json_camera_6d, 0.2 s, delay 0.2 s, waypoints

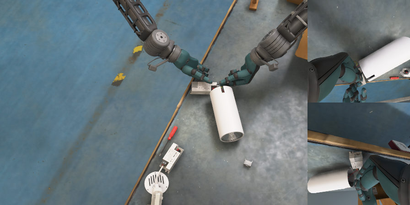R 189 -78 1506, 76 50 -41, 38 16 91, 2, tips 15 34 125, 16 59 125, 7 44 74, -10 40 66. L 244 -68 1496, -93 34 14, -28 -43 -86, 0, tips 15 -42 125, 16 -52 126, 7 -44 68, -10 -41 61. Base. Camera 1352, -8 -49 -87
{"right": {"position": [0.189, -0.078, 1.506], "rotation": [-0.524, 0.849, 0.072, 0.383, 0.159, 0.910], "gripper": 0.002, "thumb": [0.015, 0.034, 0.125], "index": [0.016, 0.059, 0.125], "middle": [0.007, 0.044, 0.074], "ring": [-0.010, 0.040, 0.066]}, "left": {"position": [0.244, -0.068, 1.496], "rotation": [0.227, 0.836, -0.499, -0.285, -0.433, -0.855], "gripper": 0.000, "thumb": [0.015, -0.042, 0.125], "index": [0.016, -0.052, 0.126], "middle": [0.007, -0.044, 0.068], "ring": [-0.010, -0.041, 0.061]}, "base": [0.000, 0.000, 0.000]}

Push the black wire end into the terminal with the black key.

{"right": {"position": [0.188, -0.079, 1.506], "rotation": [-0.519, 0.854, 0.029, 0.351, 0.183, 0.918], "gripper": 0.002, "thumb": [0.015, 0.035, 0.124], "index": [0.016, 0.059, 0.126], "middle": [0.007, 0.044, 0.074], "ring": [-0.010, 0.040, 0.065]}, "left": {"position": [0.244, -0.068, 1.496], "rotation": [0.227, 0.836, -0.499, -0.285, -0.433, -0.855], "gripper": 0.000, "thumb": [0.015, -0.049, 0.123], "index": [0.018, -0.044, 0.123], "middle": [0.006, -0.044, 0.068], "ring": [-0.010, -0.041, 0.061]}, "base": [0.000, 0.000, 0.000]}
